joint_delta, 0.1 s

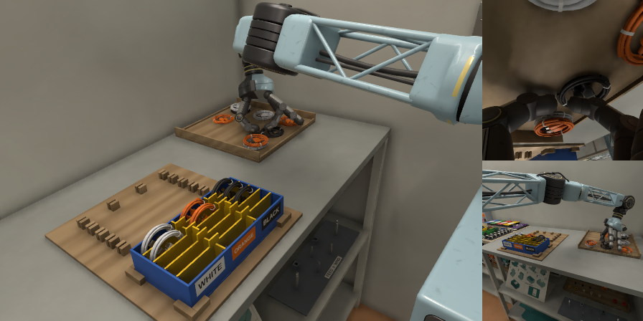R joints 3 85 -68 46 65 103 100, 797 -293 881, -37 25 -89, -80 -57 17, 13, tips 0 -19 158, 30 122 159, 0 17 160, -30 125 157. Torso joints 550. Base. Camera 136 476 1339, 62 -62 -49, -73 -68 -5

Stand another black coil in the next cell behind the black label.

R501503503498501496501501t500500500i500504496m500500500r500500500 B500500500
